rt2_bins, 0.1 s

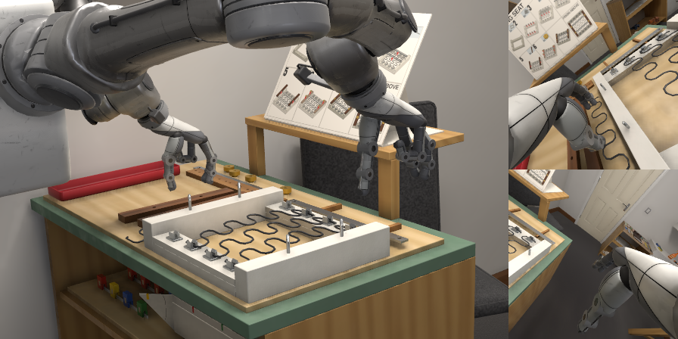R 505 -396 235, 0 0 -100, 100 -1 0, 104, tips 9 -10 133, 26 112 135, 7 113 135, -11 43 72. L 491 173 117, 0 0 -100, -100 -1 0, 65, tips 12 -10 134, 26 -91 135, 7 -91 135, -11 -44 71. Base. Camera -353 -1279 592, 55 79 -26, 81 -58 -5

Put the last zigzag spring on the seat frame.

0 128 128 128 128 128 128 0 128 128 128 128 128 128 128 128 128 128 128 128 128 132 117 128 128 128 96 128 128 128 128 128 128 128 128 128 128 128 128 128 128 128
